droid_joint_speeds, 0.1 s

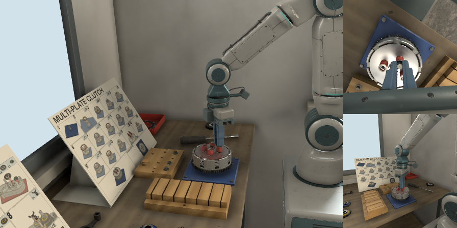R joints 2 -1 14 131 1 51 156, 374 67 928, -1 0 -100, -58 82 1, 9. Torso joints 413. Base. Camera 230 1056 1402, 27 -90 -35, -96 -26 -6

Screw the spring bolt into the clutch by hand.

[0.00, 0.00, 0.00, 0.00, 0.00, 0.00, 0.00, 1.00, 0.000, 0.000, 0.000, 0.00]
